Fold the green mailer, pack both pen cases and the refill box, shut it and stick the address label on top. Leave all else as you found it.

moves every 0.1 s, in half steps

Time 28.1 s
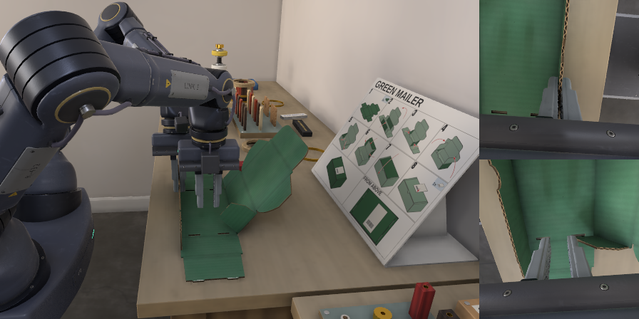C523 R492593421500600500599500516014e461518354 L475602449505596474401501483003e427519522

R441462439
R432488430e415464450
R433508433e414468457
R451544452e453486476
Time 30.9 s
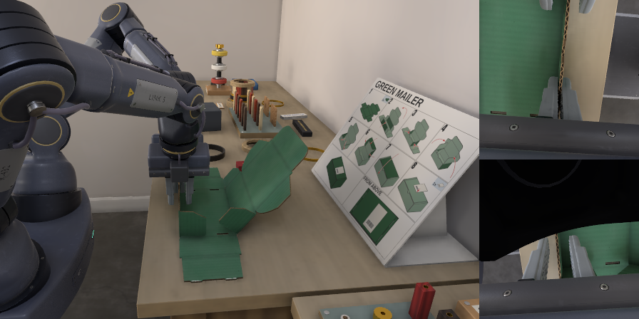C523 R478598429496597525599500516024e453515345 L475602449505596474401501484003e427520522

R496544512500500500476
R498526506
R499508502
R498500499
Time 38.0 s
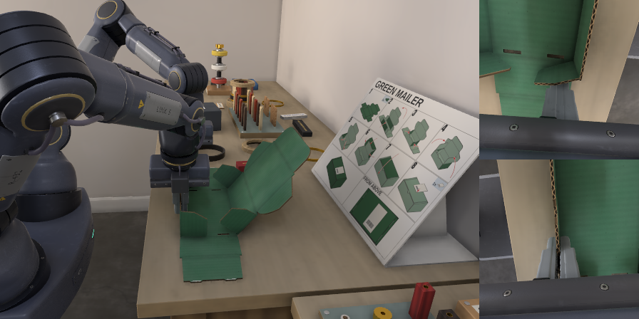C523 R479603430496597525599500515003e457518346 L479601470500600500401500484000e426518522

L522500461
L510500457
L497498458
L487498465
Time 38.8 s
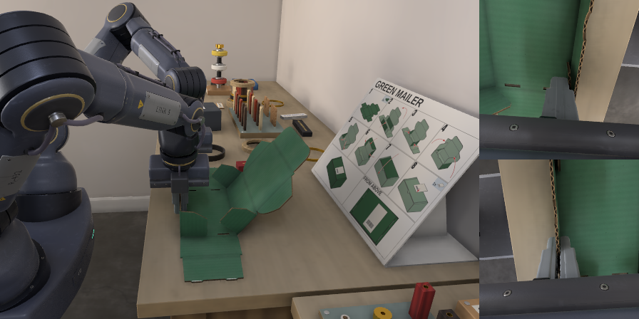C523 R478603430496597525599500516003e457518346 L478601457501600500401501484000e433519517

R498510499 L506466499499500502540
L509452505500500500540
L513446510500500500540
L526462522500500500540
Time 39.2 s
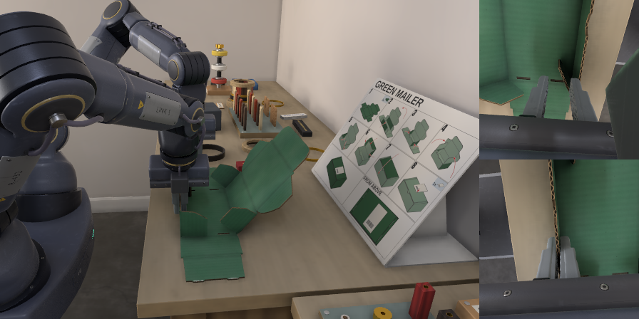C523 R478603430496597525599500516003e457518346 L481591458500600500401500484033e431517516

L543482536
L548496542e517522513
L546500538
L529500525
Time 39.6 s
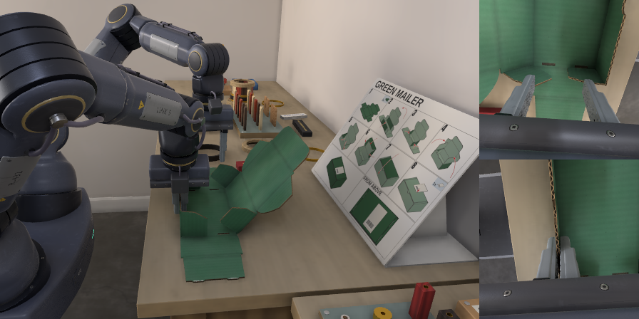C523 R478603430495597525599500516003e457518346 L491589466500600499401500484058e433520518

hold
hold
hold
L498512499
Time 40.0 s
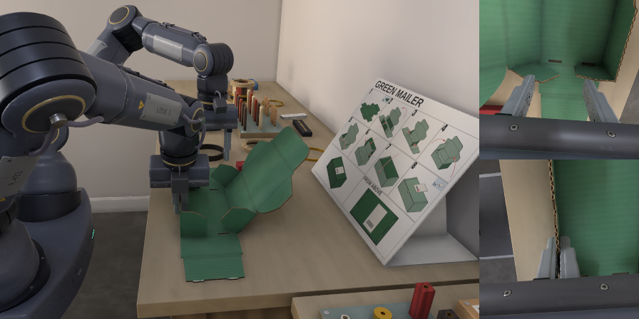C523 R478603430495597525599500516003e457518346 L492589467500600500401500484058e433521518

L497522500501500498495
L499522502
L499514502500500500486
L496508499
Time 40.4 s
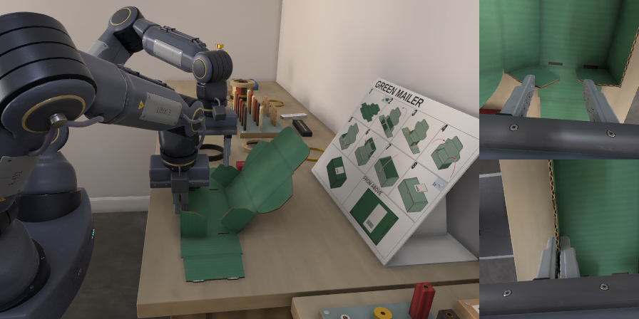C523 R478603430496597525599500516003e457518346 L492593467501600500401501484058e434521519

L491506498500500500477
L490506497
L490506497500500500471
L487506497
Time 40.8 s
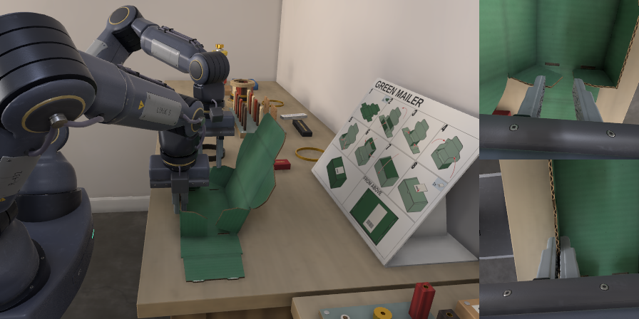C523 R478603430495597525599500516003e457518346 L490594467501600500401501484027e433521519

L487504497500500500492
L490506497
L490506497500500497500
L490508497
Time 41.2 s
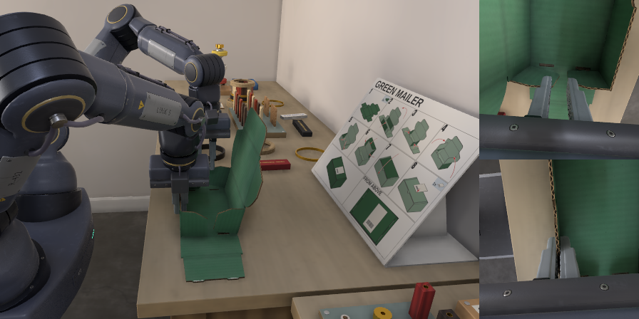C523 R478603430495597525599500516003e457518346 L488595466502600500401502484018e432520519

L490510497
L494510498
L497510500
R498504499 L500512500
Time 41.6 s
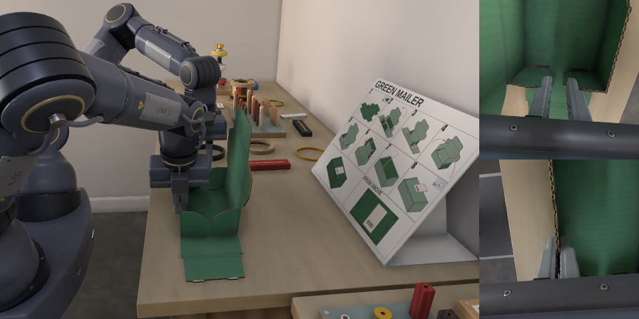C523 R478603430496597526599500516003e457518346 L487596466503600500401503484018e431520519

R498500499500500500517 L500514500
R498498499
L502514501
hold
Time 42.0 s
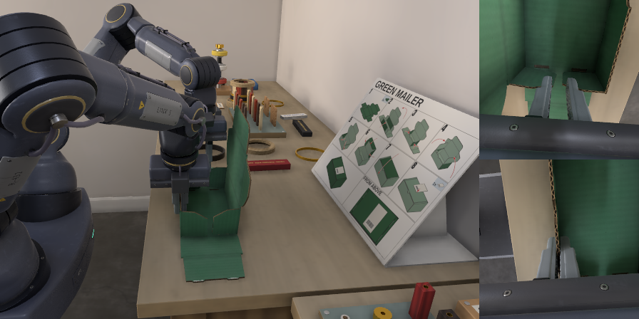C523 R478603430495597525599501516003e457518346 L487597466503600501401503484017e431520519

hold
hold
R498496499
R500476493
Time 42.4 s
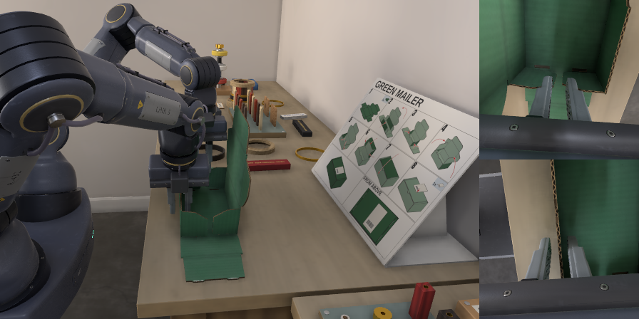C523 R478603430496597526599500516020e457518346 L487597466503600501401503484016e431520519

R501456486
R501448486
R503450482497504500500
R514462468487522500500
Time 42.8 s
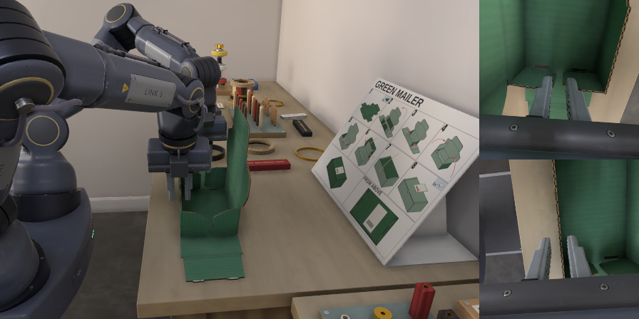C523 R479592426496597525599500515020e450514343 L487597466503600501401503484016e431520519

R527474455476542502480
R532482449472552504500
R533484444473554502500
R532488442479556501500e494494505
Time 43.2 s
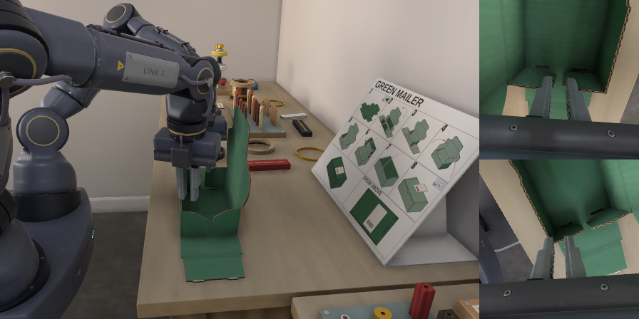C523 R486587415500600507598502478005e446510347 L487597466503600501401503484016e431520519

R532494439486556502500
R534504436492558501500
R531510433497560500500
R530520432500560500500
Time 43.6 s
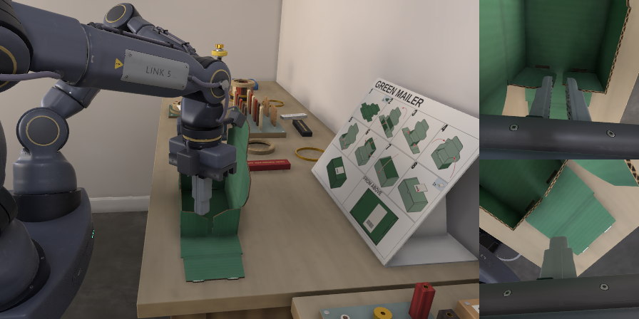C523 R493588401500600500579500438000e443509345 L487597466503600501401503484016e431520519

R528532431500560500500
R525544431499558502500
R522556431499558502500
R518568443497548500500
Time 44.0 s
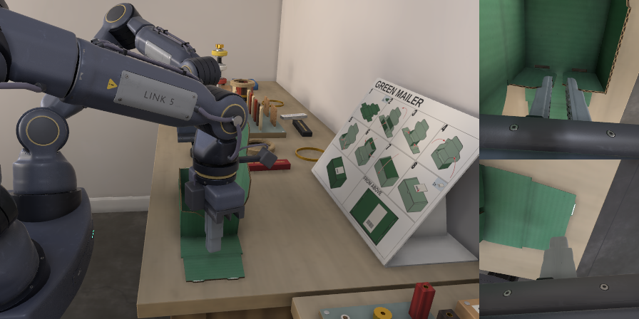C523 R499598386498600500543501409000e442509343 L487597466503600501401503484016e431520519

R512572461497532500500
R505552484500516500500
R501528498
R497510510
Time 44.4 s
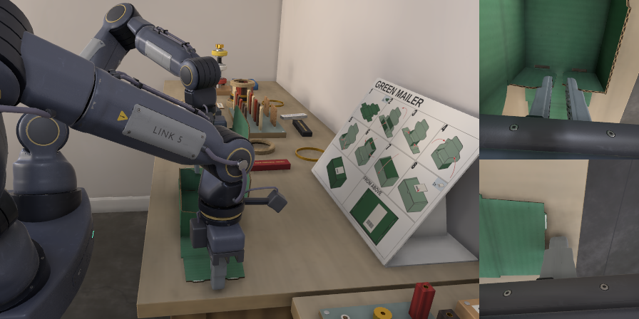C523 R501609381498600500528500404000e446512342 L487597466503600501401503484016e431520519

R496502515
R496500512
R498500509
hold
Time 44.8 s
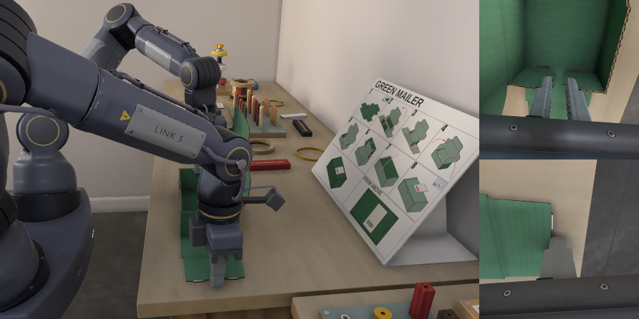C523 R500609382498600499528500404000e447512342 L487597466503600501401503484016e431520519

hold
R499498504506500479500
R502496504512502459500
R502494504514504453500
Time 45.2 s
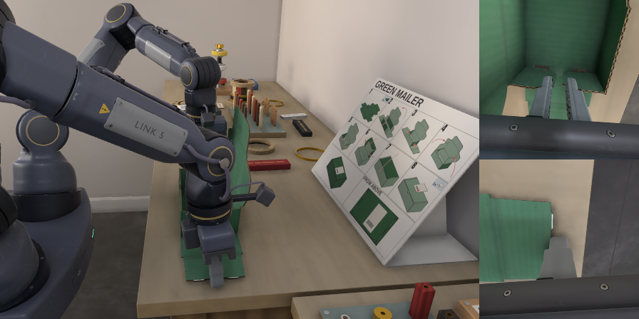C523 R501609382513599503527499404000e440509342 L487597466503600501401503484016e431520519

R502494504514504455500
R500494503510504460500
R499494504510504465500
R496496505506508479500
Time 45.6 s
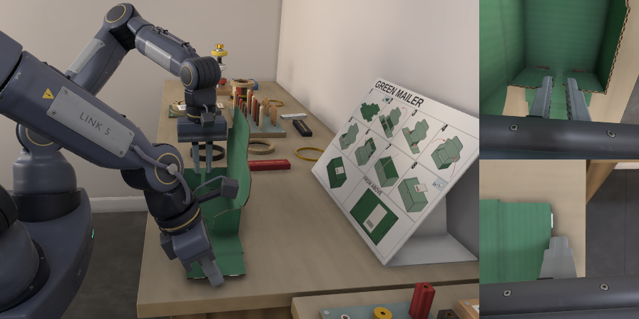C523 R501608383543590510523499403000e428503344 L487597466503600501401503484016e431520519

R496498505502514494500
R498498503507518500500
R498496503513516503500
R498490503519510505500
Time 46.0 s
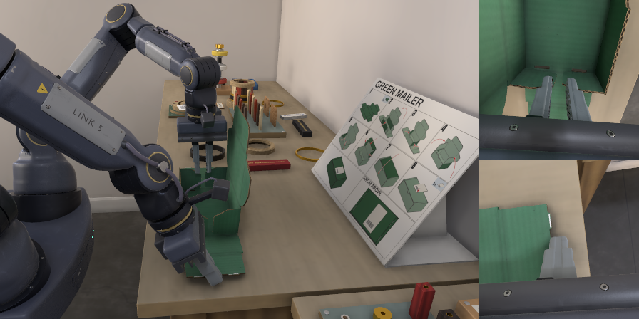C523 R501608383546588509511505401000e426503345 L487597466503600501401503484016e431520519

R499482504524504508500
R500474507524500511500
R498470509525498514500
R497468513525496517500
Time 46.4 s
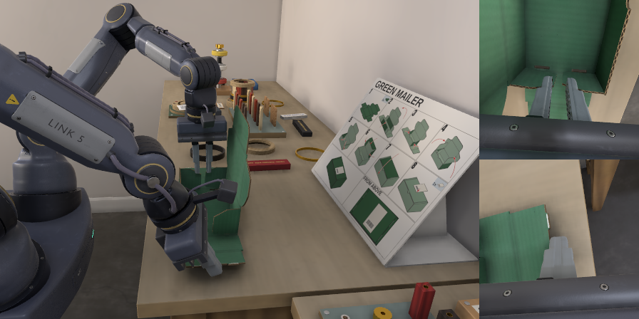C523 R500603384539589525509523403000e422503343 L487597466503600501401503484016e431520519

R498466516521494519500
R497464520517494518500e503506487
R495462524511494519500
R494464528507494518500
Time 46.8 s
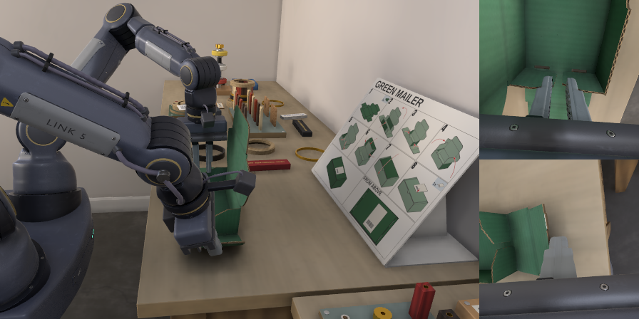C523 R500595388525589538509537407000e422504340 L487597466503600501401503483016e431520519

R493462532507492518500
R492464537507492518500
R491468541505494516515
R490470545502494514500
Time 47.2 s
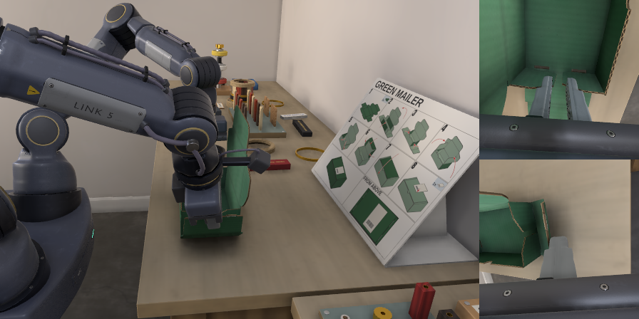C523 R498587396511590543508542410000e426505340 L487597466503600501401503484017e431520519

R490476545499494512535
R491486548498488509500
R493500545501484506540
R493510542500488503536
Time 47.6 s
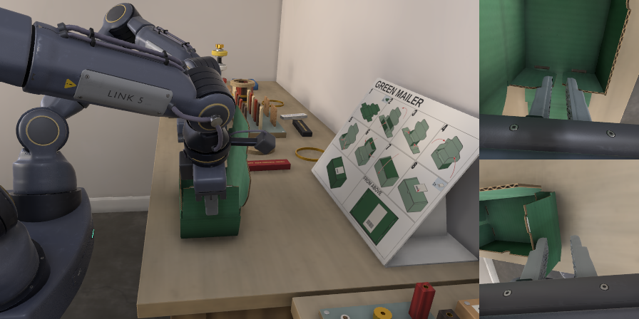C523 R496584405500591542513542410034e434507340 L487597466503600501401503484016e431520519

R492518537500496500524
R490526533506500499500
R490532530512500501483
R490538530518500503500
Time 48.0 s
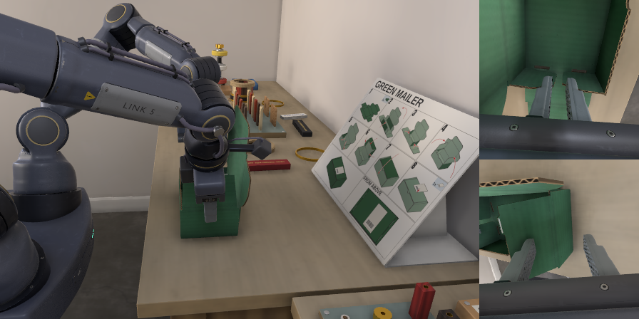C523 R494589413499589546515546412059e438509340 L487597466503600501401503484016e431520519

R492538530519500502500
R495528526503500500500
R495512519484500498500
R496514515468500496500
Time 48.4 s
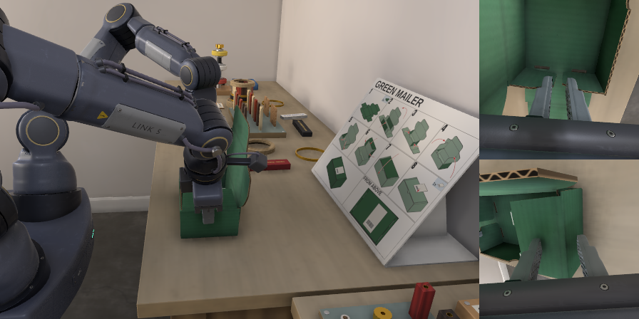C523 R493595419498587549514548414042e443511340 L487597466503600501401503484016e431520519

R497522508458500493500e525492547
R496528505453500492500
R499530502456500492500
R500530500458500493500
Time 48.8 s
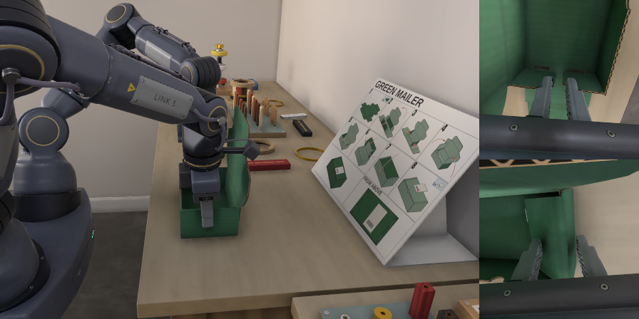C523 R493600420504598518516518403041e449510352 L487597466503600501401503484016e431520519

R500530497464500495481
R501530496478500496500
R501530496492500497471
R500516493
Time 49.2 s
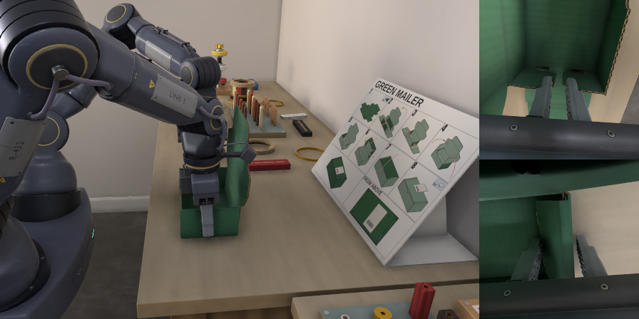C523 R493607419507600501516500401042e454511360 L487597466503600500401503484016e431520519

R499502489
R499496484
R500498487500498500490
R499498492500498500494
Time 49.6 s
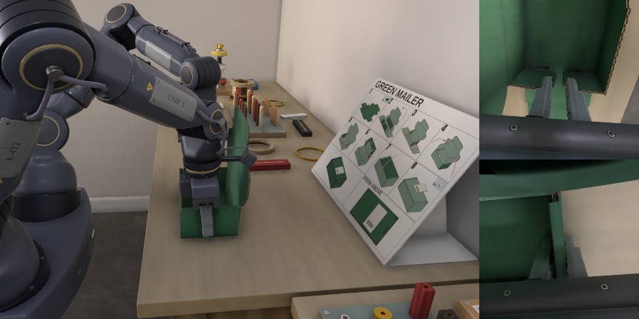C523 R494607417507600502517501401013e454511358 L487597466503600500401503484016e431520519

R499498494497500500500
hold
R500498497500500500497
hold
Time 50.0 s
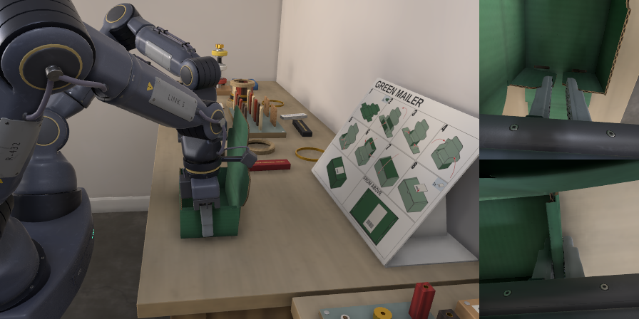C523 R494607417506600501516500401009e454511358 L487597466503600500401503484016e431520519

hold
R500502497
R500508497
R500514497
R500518497
R500520497500500500507
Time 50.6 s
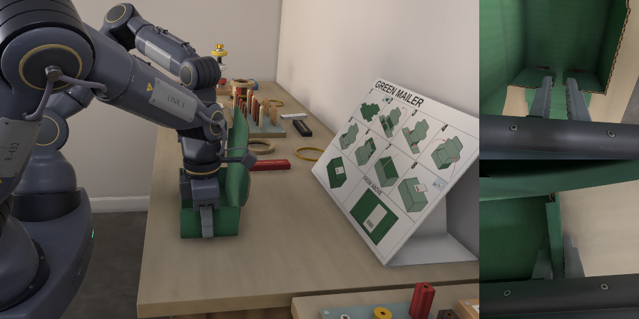C523 R494608417507600501516500401010e454511358 L487597466503600500401503484016e431520519

R497522498
hold
hold
hold
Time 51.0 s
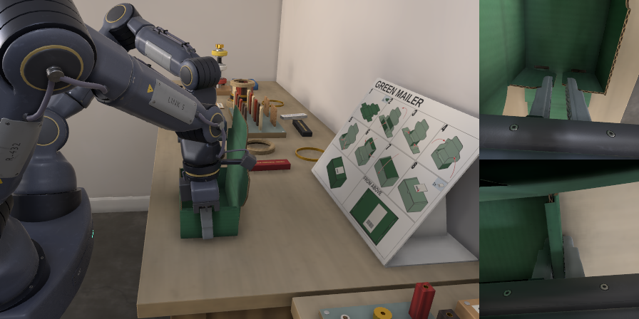C523 R494609417507600502516501401010e454511358 L487597466503600500401503484016e431520519

hold
hold
L496478512500490500495
L493450525499478502500
L494454531499460502495
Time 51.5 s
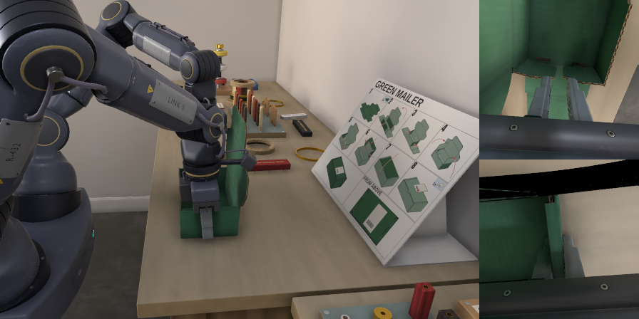C523 R494609417507600502516501401009e454511358 L486592469503600500403503476019e428517519

R500514497 L492478534499442502500e470482502
L491494538500436500497e469486504
R500514497498498503500 L489500544499436502500
R500514497496498512500 L490502545499436502496
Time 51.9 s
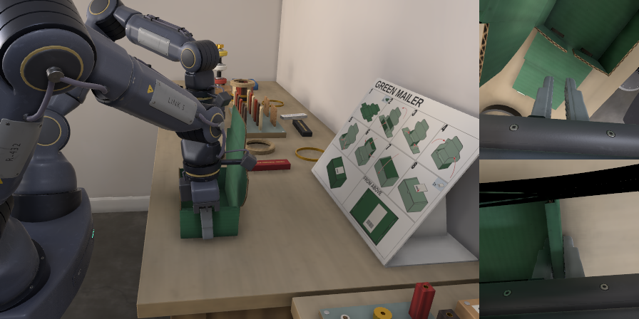C523 R494609417507600502516500401010e454511358 L484589477501600500424501435014e420514520

R498514499495500524500 L490506545499436502500
R498514499494500531500 L490518553499436502497
R498514499494500531500 L490530563500436503497
R497514500496500522500 L490538568500438503500
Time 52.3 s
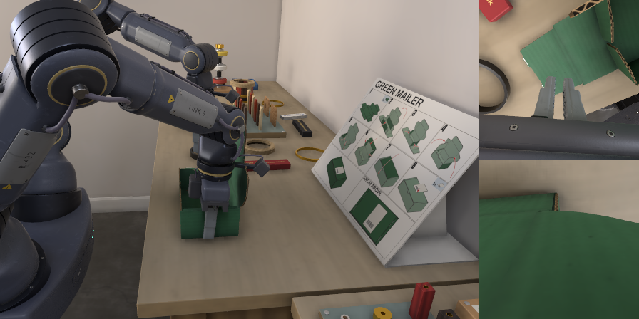C523 R494609417489599498516500401010e460516360 L482593489500600500464500407008e414511520

L490546568502440501500
L490560555502448501497e502512517
L492568540502462501500
L497554520500480500500
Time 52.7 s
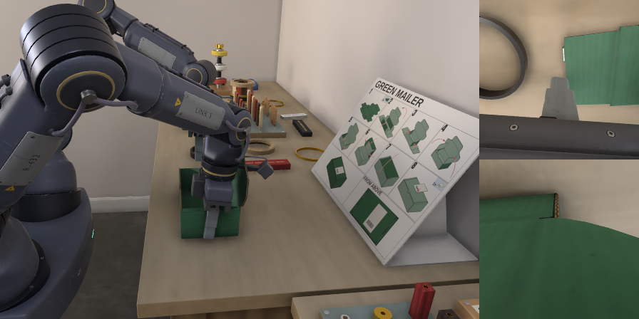C523 R494608417487599498516500401009e461516360 L481604501499600500500500400000e414513523

L500526500
L500510490
L500502487
L500500487
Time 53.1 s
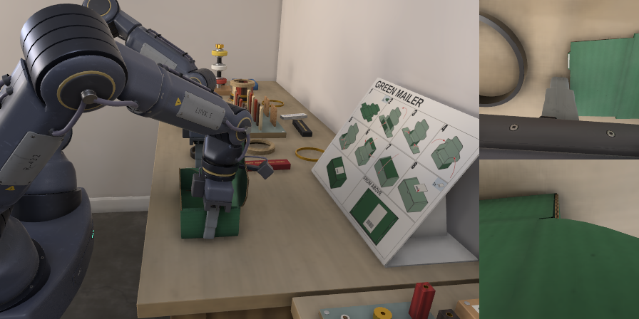C523 R494608417486599498516500401009e462516360 L481609501499600500505500400000e416514523

L500500490
hold
hold
L504498495500500480500
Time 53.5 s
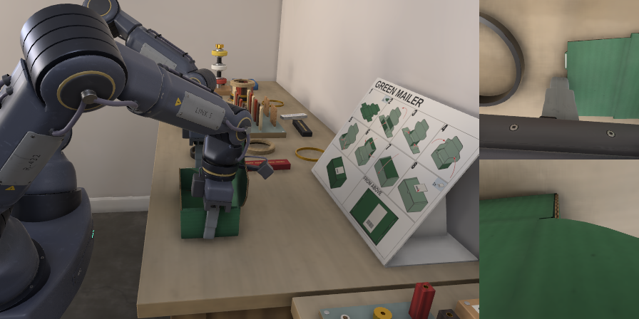C523 R494608417486599498516500401009e462516360 L481609501500600501505501400000e416514523

L508496496502498458500
R496516499 L508496496502498451500
L508496496501498453500
R496516499499498504500 L506496495501498456500
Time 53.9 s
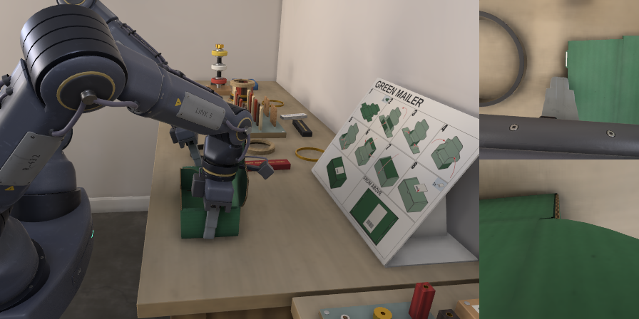C523 R494608417486599498516500401009e462517360 L481609501531595503508501400000e403507518

L504496495504496462500
L502496494501490478500
L500498493498486493500
L500496493492484497500
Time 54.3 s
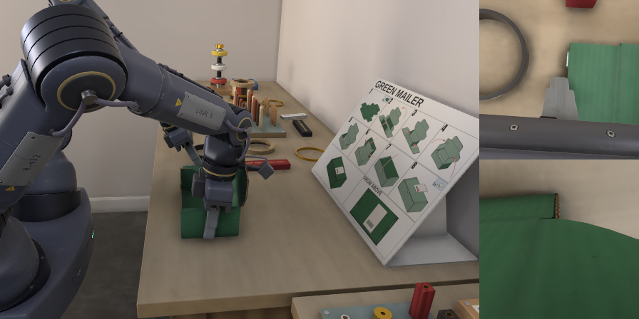C523 R494608417486599498516500401009e462517360 L482608501546588507517499401000e399504514

L499494494487484497500
L500488493481490498500
L500482493476498499500
L502476491472502501500
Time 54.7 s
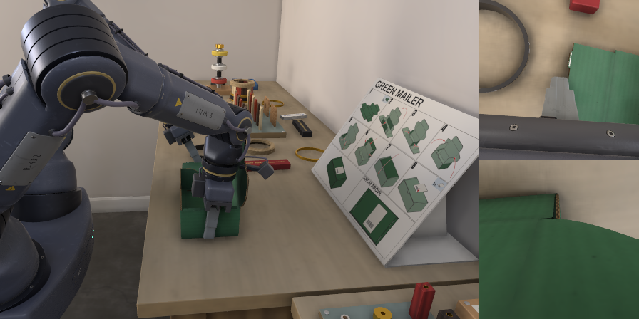C523 R494608417486599498516500401009e462517360 L481606500547588497523484404000e396503513

L503470490471502505500
L504466485471504508500
L505464481473506509500
L503462477479508511500
